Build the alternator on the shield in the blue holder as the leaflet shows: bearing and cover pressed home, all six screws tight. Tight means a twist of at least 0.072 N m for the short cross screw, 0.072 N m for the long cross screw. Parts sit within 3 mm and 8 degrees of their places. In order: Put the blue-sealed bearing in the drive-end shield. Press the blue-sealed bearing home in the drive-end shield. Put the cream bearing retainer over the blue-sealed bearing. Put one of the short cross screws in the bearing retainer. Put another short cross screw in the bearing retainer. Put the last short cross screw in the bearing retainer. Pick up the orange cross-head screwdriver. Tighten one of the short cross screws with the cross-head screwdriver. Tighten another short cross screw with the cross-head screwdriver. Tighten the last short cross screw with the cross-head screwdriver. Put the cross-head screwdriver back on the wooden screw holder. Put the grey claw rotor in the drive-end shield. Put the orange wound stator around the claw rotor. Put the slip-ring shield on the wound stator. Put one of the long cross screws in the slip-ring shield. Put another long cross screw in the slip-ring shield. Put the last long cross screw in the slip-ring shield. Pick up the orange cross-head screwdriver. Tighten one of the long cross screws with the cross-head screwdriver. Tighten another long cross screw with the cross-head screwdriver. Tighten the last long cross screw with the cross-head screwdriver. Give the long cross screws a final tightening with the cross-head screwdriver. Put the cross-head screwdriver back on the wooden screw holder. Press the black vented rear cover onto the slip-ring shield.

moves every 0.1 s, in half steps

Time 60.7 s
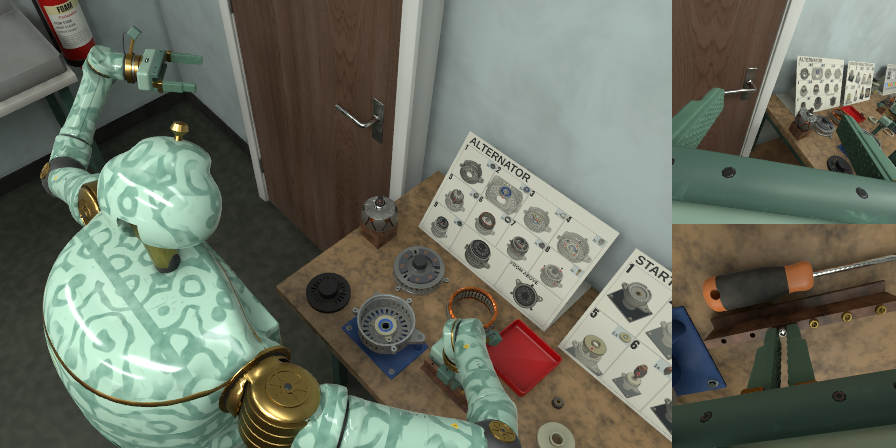C552 R554809375500600500565500424008e549719312 L412717530599514502504488401110e346732461

R498476500
R494466504498496500500
R487456509498490500500
R471450520500476502500
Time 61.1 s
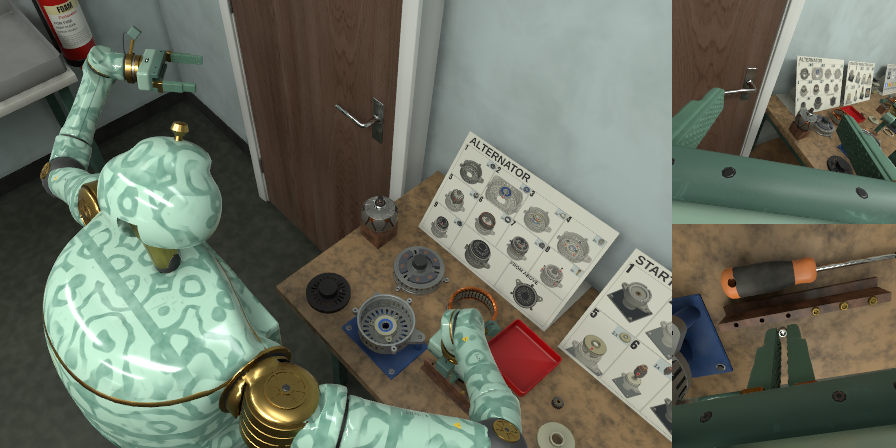C552 R552801376500600500569500428008e550715311 L412717530599514502504488401110e346732461

R454446531500464502500
R446452537500454500500e510468535
R446460539500450500500e508472541
R448466539498450500500
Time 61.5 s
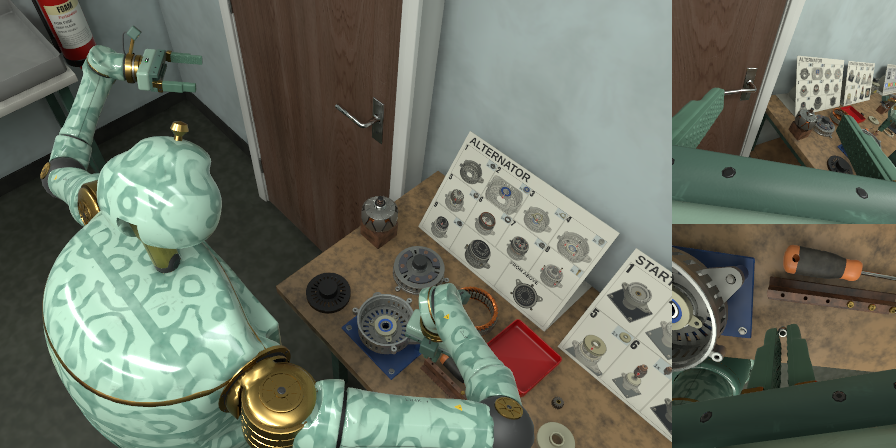C552 R540791384500600500589500455008e552709317 L412717531599514502504488401110e346732461

R448470537498448500500
R446476537500448502500
R444484539500450502500
R443500541500452500500
